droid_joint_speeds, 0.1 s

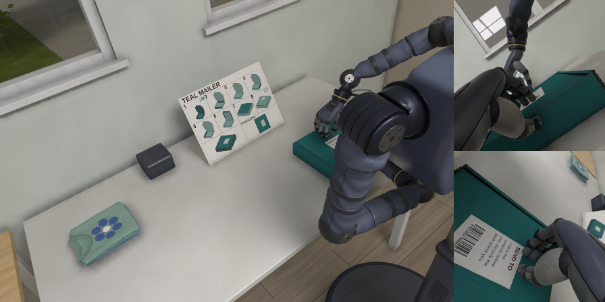R joints 81 26 -114 84 121 -37 -63, 486 -26 83, 0 -1 -100, -15 99 -1, 15, tips 15 32 125, 21 61 125, 4 61 126, -12 62 122, -28 64 110. L joints 3 11 -90 97 -83 -86 94, 304 -71 66, 75 -6 -66, -65 4 -75, 26, tips 16 -26 124, 21 -67 126, 4 -67 125, -12 -68 122, -27 -70 109. Torso joints 784. Base. Camera -322 664 902, 74 -24 -63, -41 -90 -14

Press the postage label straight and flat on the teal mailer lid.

[0.00, 0.00, 0.00, 0.00, 0.00, 0.00, 0.00, 0.85, 0.000, 0.000, 0.000, 0.000, 0.000, 0.000, 0.000, 0.000, 0.000, 0.000, 0.000, 0.000, 0.000, 0.000, 0.000, 0.03, 0.01, 0.03, 0.01, 0.04, 0.03, 0.00, 0.73, 0.000, 0.000, 0.000, 0.000, 0.000, 0.000, 0.000, 0.000, 0.000, 0.000, 0.000, 0.000, 0.000, 0.000, 0.000, 0.000, 0.000, 0.000, 0.00]
